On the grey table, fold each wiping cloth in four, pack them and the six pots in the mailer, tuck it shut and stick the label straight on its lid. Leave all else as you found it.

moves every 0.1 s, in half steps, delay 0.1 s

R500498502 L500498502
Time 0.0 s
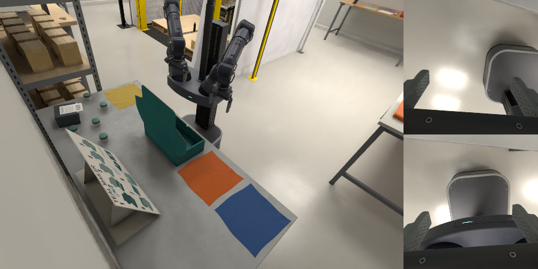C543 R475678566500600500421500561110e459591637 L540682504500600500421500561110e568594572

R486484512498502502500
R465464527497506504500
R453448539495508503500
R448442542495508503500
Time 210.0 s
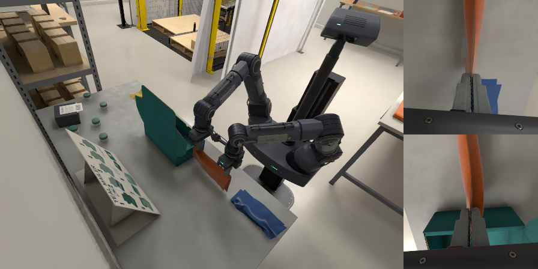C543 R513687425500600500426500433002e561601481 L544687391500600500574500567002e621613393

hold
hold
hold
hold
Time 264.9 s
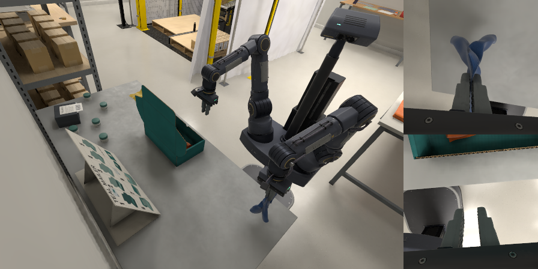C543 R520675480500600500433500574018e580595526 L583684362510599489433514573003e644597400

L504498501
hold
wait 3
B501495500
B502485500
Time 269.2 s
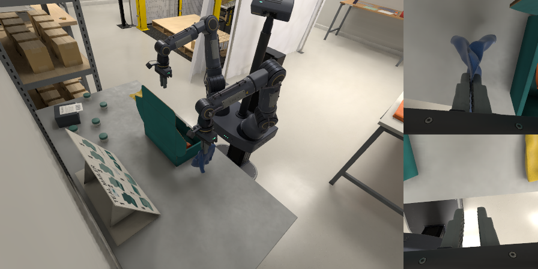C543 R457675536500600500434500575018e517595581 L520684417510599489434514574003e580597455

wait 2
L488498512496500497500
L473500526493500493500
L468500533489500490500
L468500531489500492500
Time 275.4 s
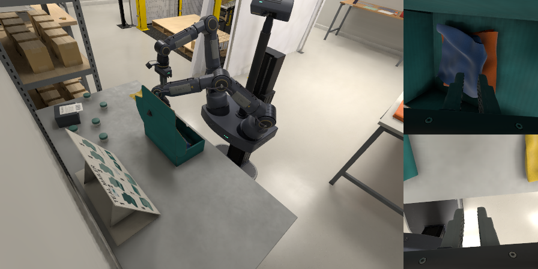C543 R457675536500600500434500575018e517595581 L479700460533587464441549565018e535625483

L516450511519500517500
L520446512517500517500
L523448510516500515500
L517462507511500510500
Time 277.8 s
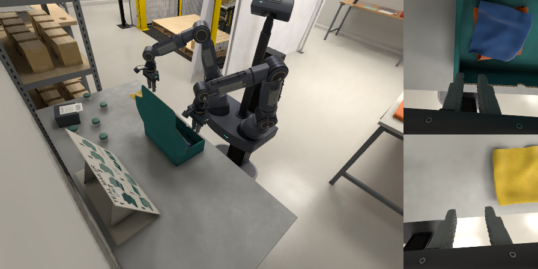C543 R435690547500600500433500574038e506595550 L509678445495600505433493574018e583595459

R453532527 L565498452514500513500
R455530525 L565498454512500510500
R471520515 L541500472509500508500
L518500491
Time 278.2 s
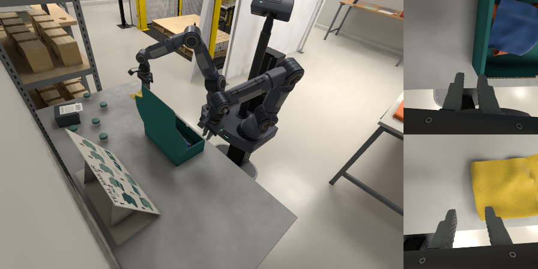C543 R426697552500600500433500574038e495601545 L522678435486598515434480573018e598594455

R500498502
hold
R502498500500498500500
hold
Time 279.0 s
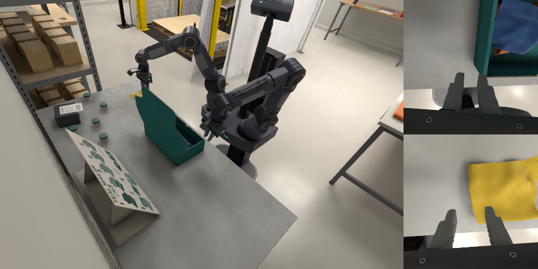C543 R425698552500600500432500574038e494602545 L522678435486598516434479572018e599594455

hold
R499514504502500502500 L539494486497500495500
R495530505 L576490472493500493500
R495536505502500502500 L593488467491500492500
R495534507502500502500 L595490465489500492500
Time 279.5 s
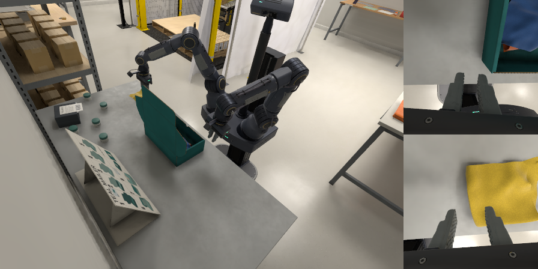C543 R424701553499600500432499574038e492603544 L530677432488598513434482573018e604593456

R497532506504500503500e483514483 L593492463491500492500
R497530504e485514481 L591496463491500492500
R498526500 L590498460493500493500
R502524502 L588498460495500495500
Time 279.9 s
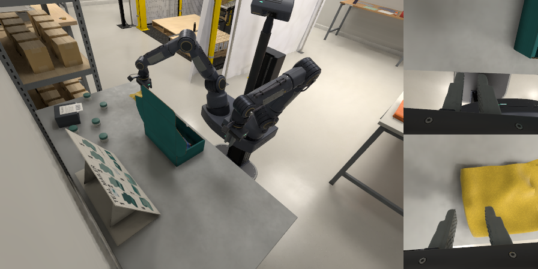C543 R423708554498600502432497574038e488606541 L549675425493600507433490574018e618593459

R502524502 L588498460497500495500
R502524500 L588500458495500495500
R502520500 L587500456495500495500
R502518500 L587500456495500495500
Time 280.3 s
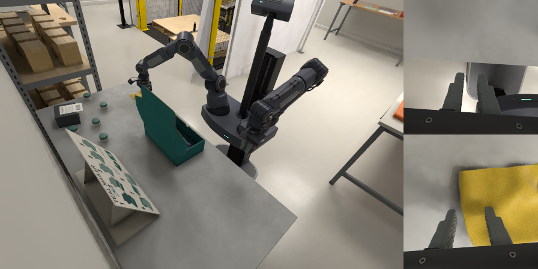C543 R423714554498600502432497574038e486608541 L567675416496600504433495574018e627595462

R502516500 L585498455497500495500
R500516500 L580500457497500495500
L551500472
R502502502
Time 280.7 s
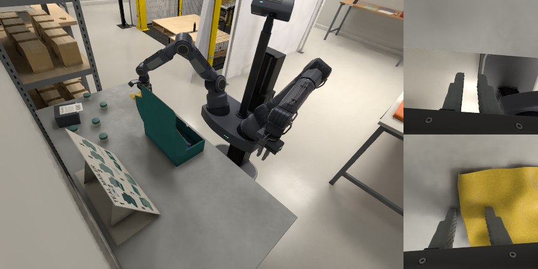C543 R423717554498600502433497574038e484610540 L584675407499600501433499574018e632595466

L502498500
hold
hold
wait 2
L499498504
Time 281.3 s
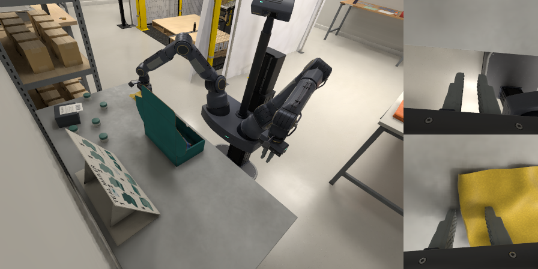C543 R423717554498600503432496574038e484610540 L587676406500600501433499574018e632595466

hold
hold
hold
R499502506500500500491
R495502507
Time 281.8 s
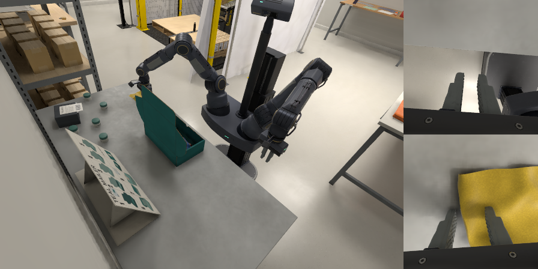C543 R423717554498600503432496574038e484610540 L587675406500600501433499574018e632595466

R497502508
hold
hold
R502502500498500500497
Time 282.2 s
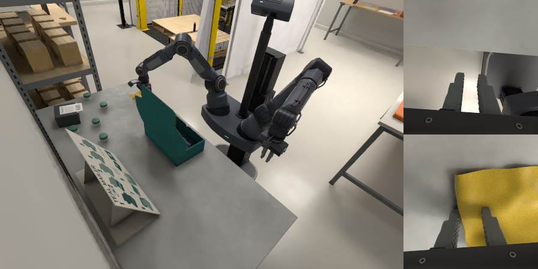C543 R422717555497600503433496574029e484610540 L586675406500600501433499574018e632595466

hold
hold
hold
R499502504500500498490
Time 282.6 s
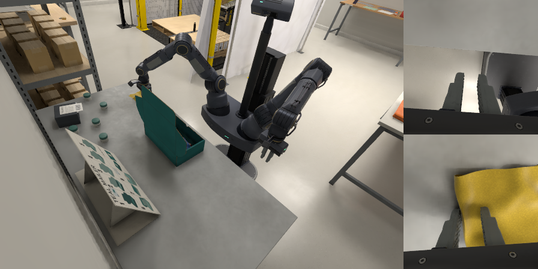C543 R422717555497600502433496574026e484610541 L587675406500600501433499574018e632595466

R497502508
hold
R499502506
hold
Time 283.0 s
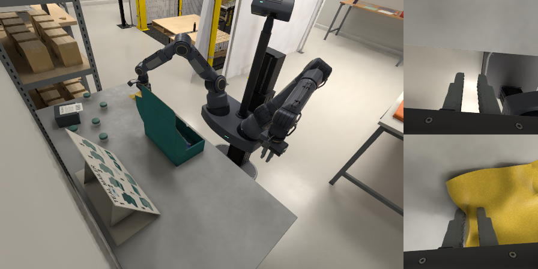C543 R421717555498600503432497574016e483611541 L587675406500600501433499574018e632595466

hold
R499500504500500500492
R497498508500500500492
R497498508500502500492
hold
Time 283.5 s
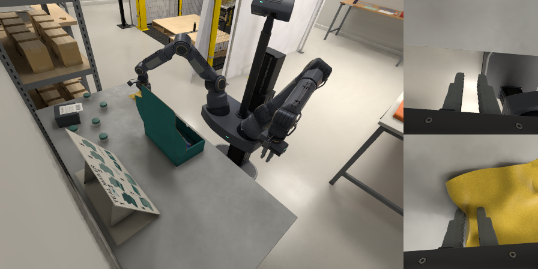C543 R421717556498600503432497574016e483611541 L587675406500600501433499574018e632595466

hold
R502500500500500500493
hold
R500504502
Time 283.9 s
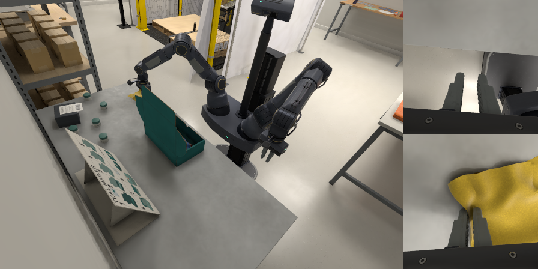C543 R420717556498600503433497574006e483611541 L587675406500600500433499574018e632595466

hold
hold
R502504500500498500490
hold
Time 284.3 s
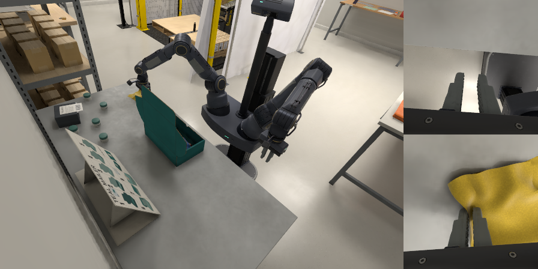C543 R420717556498600503433497574006e483611541 L587675406500600501433499574018e632595466

R504508501
hold
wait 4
R499492506
R494474511
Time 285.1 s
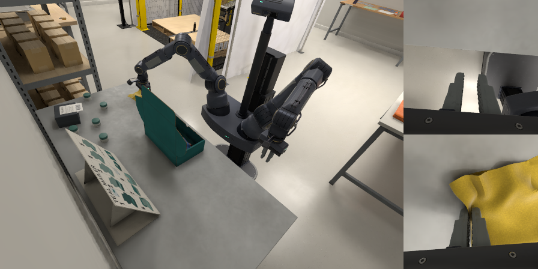C543 R420716557497600503433496574004e483611541 L587675406500600501433499574018e632595466

R496462510
R497452508
R500450502500500502500
R500448498502500502500e523484498
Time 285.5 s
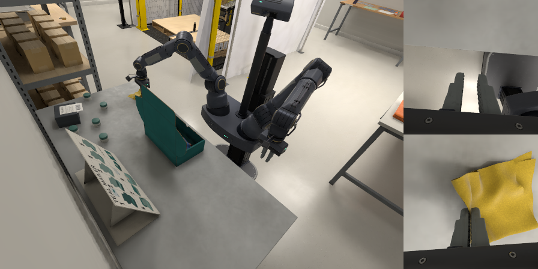C543 R419709558498600503433496574002e485608543 L586675406500600500433499574018e632595466

R501446494
R502444488502500502500
R505442485504500503500
R507444481
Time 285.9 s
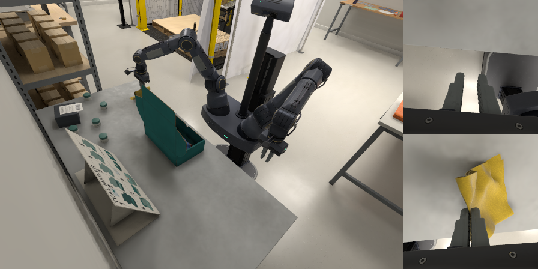C543 R419698557496600504433495574002e490605544 L586675406500600501433499574018e632596466

R506464489
R503486496
hold
hold
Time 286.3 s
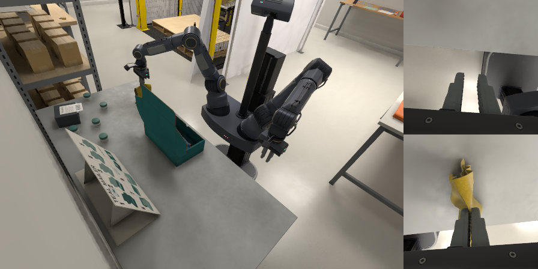C543 R420690554496600505433493574002e494602544 L587675406500600500433499574018e632596466

hold
hold
R502500502
hold
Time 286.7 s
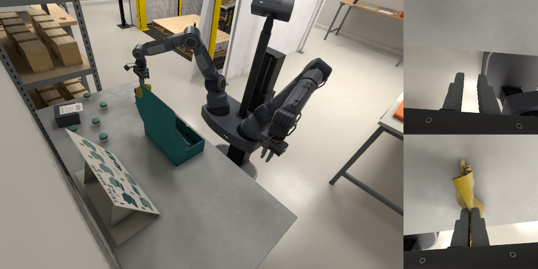C543 R420690554496600505433493574002e494602544 L586675406500600501433499574018e632596466

hold
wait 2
R512484480502500502500
R521468459503500505500
R527460448505500505500
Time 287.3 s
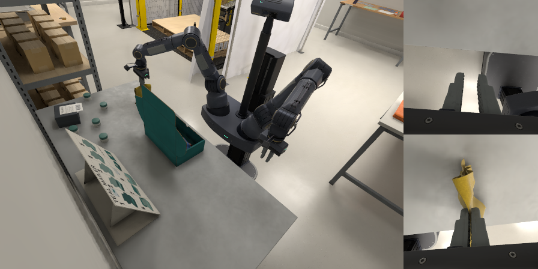C543 R420689553495600505433493574002e496601544 L586675406500600500433500574018e632596466

R527462446505500505500e539484482
R528466444
R527468446504500503500
R527472448506500503500
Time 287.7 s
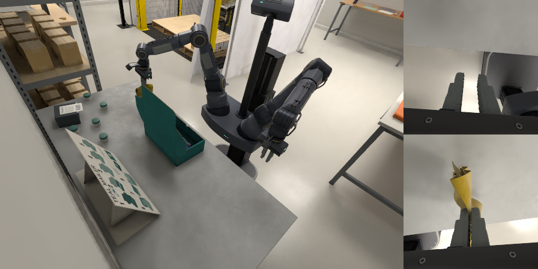C543 R426682541492599509433488573002e504597541 L587675406500600501433499574018e632596466

R529474446505500505500
R530478444503500505500
R529482446504500503500
R530486442506500503500
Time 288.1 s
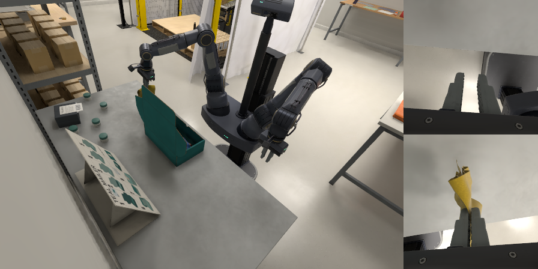C543 R432676530489599512434484573002e511595539 L587675406500600501433499574018e632596466

R530486440507500505500e530500465
R533488439505500507500e533502463
R533488439505500505500
R532490441505500505500
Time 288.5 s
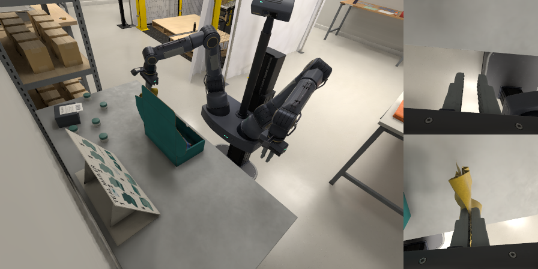C543 R438673517485598516434478572002e518595533 L587675406500600501433499574018e632595466

R530490440505500505500
R533490439505500505500
R533490439507500505500
R534492443507500505500
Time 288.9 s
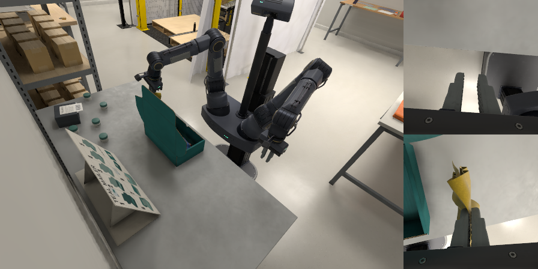C543 R445671504482596520435473571002e523596526 L587675406500600501433499574018e632596466

R533496449505500505500
R532498453505500507500
R532500455505500507500e530514465
R532504457507500507500
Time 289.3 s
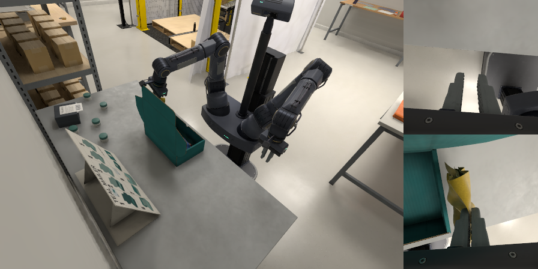C543 R452671492478594525437467570002e529599519 L587675406500600501433499574018e632596466

R529514460507500505500
R528524464507500505500
R528530466507500507500
R530536468507500507500
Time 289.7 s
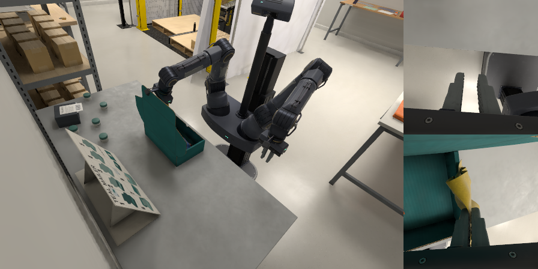C543 R458673483474592530438460568002e535602512 L587675406500600501433499574018e632595466

R527536474507500507500
R517524485 L500498502
R507508495
hold
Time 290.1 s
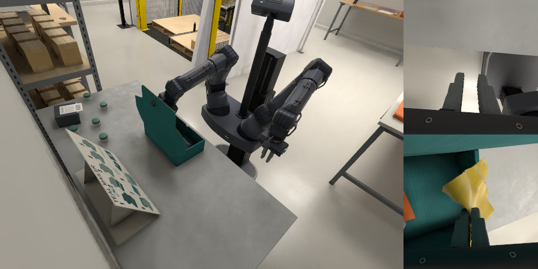C543 R463680477469589534440454566002e539607506 L587676406500600501433499574018e632595466

hold
hold
hold
R499498504
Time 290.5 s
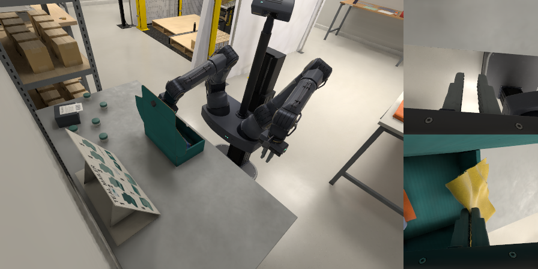C543 R463680477469589534440455566002e539607506 L587675406500600501433499574018e632595466

hold
R499498504
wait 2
R512506490
R524514476
R530516468502500502500
R529514470
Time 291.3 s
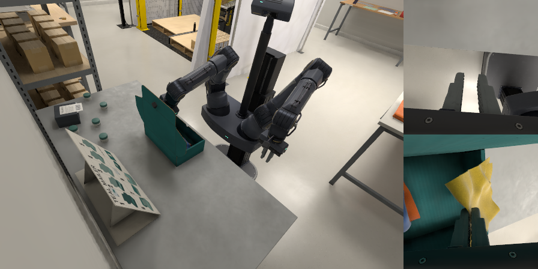C543 R465682475469589534440455566002e540608504 L587675406500600501433499574018e632595466

R527514472
R527512474500498500500e515518482
R527510474
R527508474500500500500
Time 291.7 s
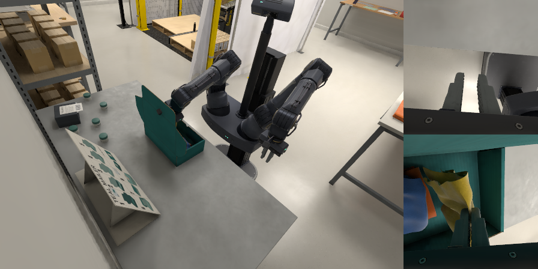C543 R471685468469588534441453566002e543611501 L587675406500600501433499574018e632595466

R524508476
R522508477
R522506477
R524506478
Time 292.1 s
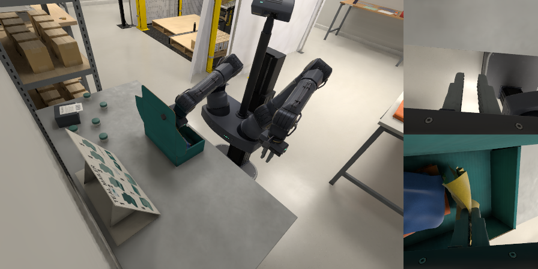C543 R476687462469588534441453565002e546614498 L587675406500600501433499574018e632596466

R522508479
R522510479
R519512481
R519514481
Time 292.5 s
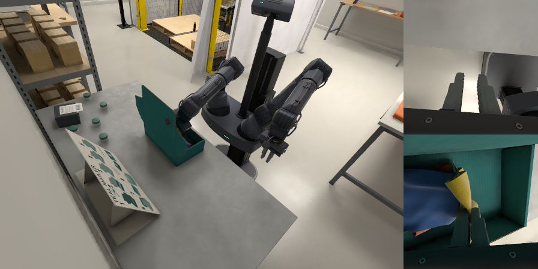C543 R481689457469588535441453565002e547616496 L587675406500600501433499574018e632596466

R519518481
R519518481
R517520483
R514520486
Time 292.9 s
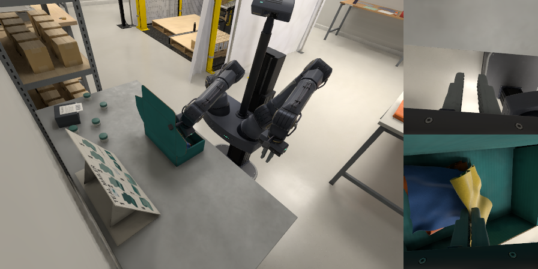C543 R485692453469588535441453565002e548619494 L587675406500600501433499574018e632596466

R510512491
hold
hold
hold
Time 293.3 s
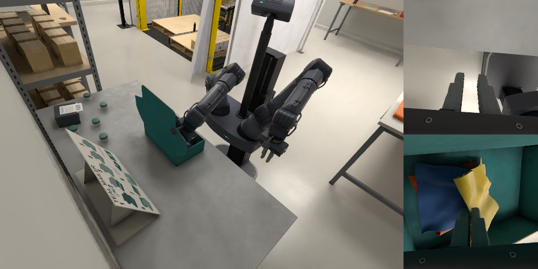C543 R487695450469588535441453565002e549621492 L587675406500600501433499574018e632596466

hold
hold
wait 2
R509504493
R517510485498500500500
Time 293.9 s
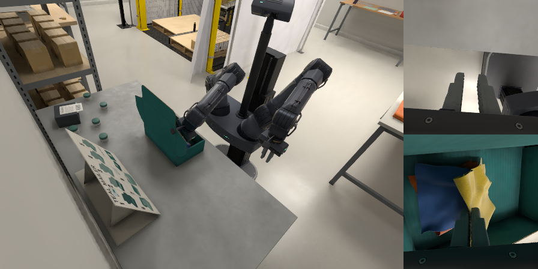C543 R487695450469588534441453566002e549621492 L587675406500600501433499574018e632596466

R519514481498500498500
R517514483496500497500
R514514486
R514516486498500498500e508516491
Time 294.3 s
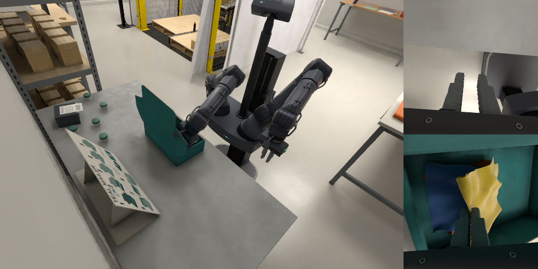C543 R491698446470589533440455566002e549623491 L587675406500600501433499574018e632596466

R512516488498500498500
R512516492
R509518493
R507516495
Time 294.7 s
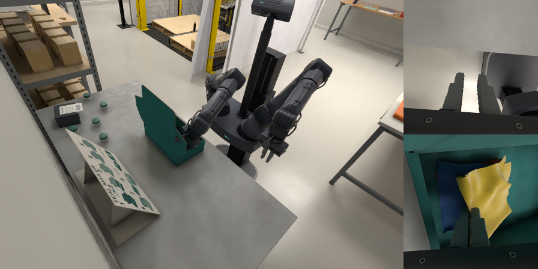C543 R494702443471590533439456566002e550626489 L587675406500600501433499574018e632596466

R505510497
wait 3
R499498504500500500512
hold
hold
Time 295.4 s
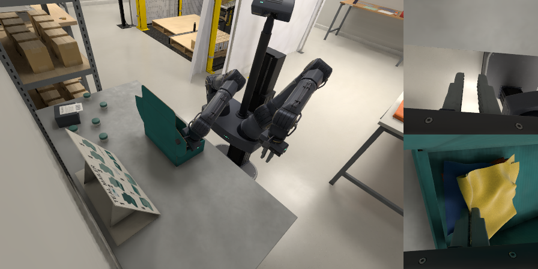C543 R495704443471590533439456567002e550628488 L587675406500600501433499574018e632596466

hold
hold
hold
R500500502
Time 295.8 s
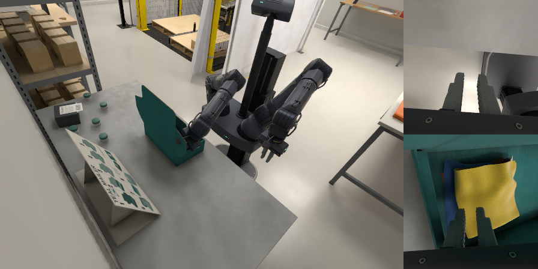C543 R495704443471590533439456567014e550628488 L587675406500600501433499574018e632596466

hold
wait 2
R507488495
R512478488
R514470488
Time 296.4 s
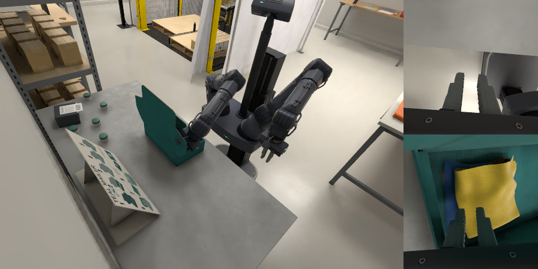C543 R495703442471590533439456566014e550628488 L587675406500600501433499574018e632596466

R510468491
R507464497496500497500
R504462501493500495500
R505456509488500490500
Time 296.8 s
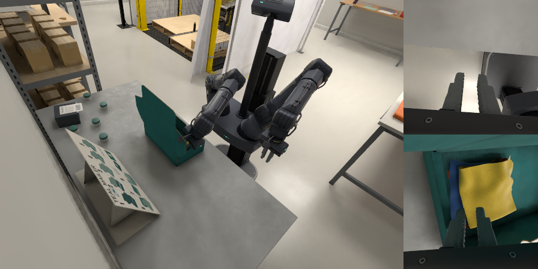C543 R497697440471590532439457567014e550626489 L587676406500600501433499574018e632596466

R506452513486500487500
R505444521484500485500
R504448523486500487500
R503466517491500492500
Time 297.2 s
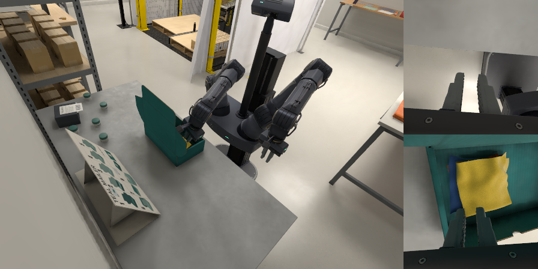C543 R498687442479595523436469570014e548617496 L587675406500600501433499574018e632596466

hold
R500498502
hold
R498496510498500500540e506498503 L502498500
